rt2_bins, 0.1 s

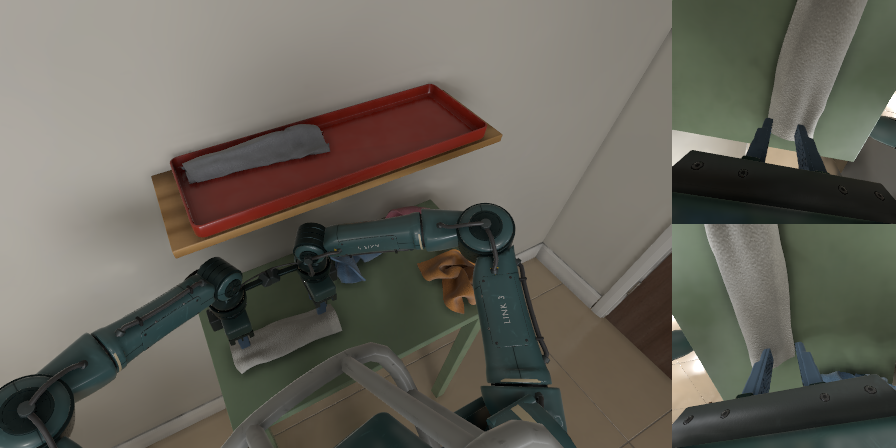R 486 -111 62, 0 0 -100, 100 1 0, 32. L 484 65 61, 0 1 -100, -100 0 0, 32. Base. Camera 53 44 836, 60 -29 -75, -44 -90 -1

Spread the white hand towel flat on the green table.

0 129 128 124 128 137 128 181 131 128 124 128 137 128 182 128 128 128
